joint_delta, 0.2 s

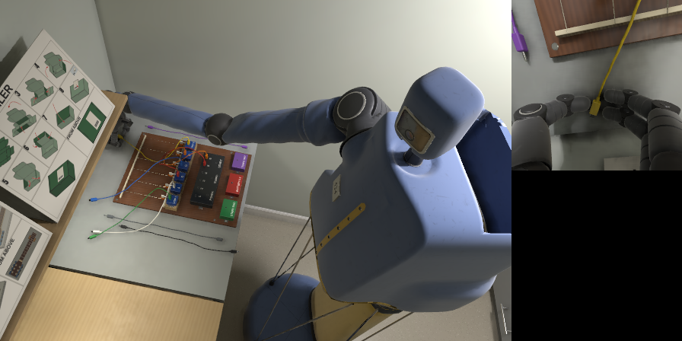R joints 42 23 17 35 -14 -84 -78, 888 -693 4, -6 -2 -100, 43 90 -5, 19, tips 0 -21 158, 15 20 160, -15 20 160. Torso joints 934. Base. Camera 511 478 1557, -13 -54 -83, -99 5 12

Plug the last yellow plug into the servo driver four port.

R510504481482510501504501t500499500i500501500m500500500 B500500500
